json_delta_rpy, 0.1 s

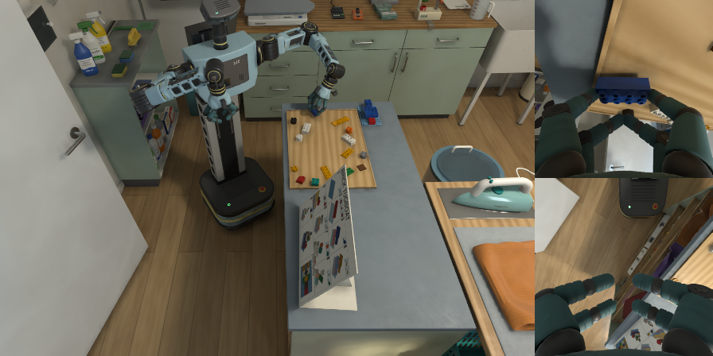R 415 -178 1145, 0 0 -100, 0 100 0, 19, tips 19 -18 109, 19 17 109, -19 17 109, -19 -17 109. L 303 355 911, -6 -50 -86, 99 -13 0, 57, tips 18 35 130, 19 -38 131, -19 -6 124, -19 6 124. Base. Camera 1472 -561 2037, -58 32 -75, 50 86 -3

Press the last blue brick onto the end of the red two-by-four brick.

{"left": {"position": {"x": 9.3, "y": 24.4, "z": 6.2}, "rotation": {"roll": -0.4, "pitch": 0.1, "yaw": 6.3}, "grip": 0.37}}
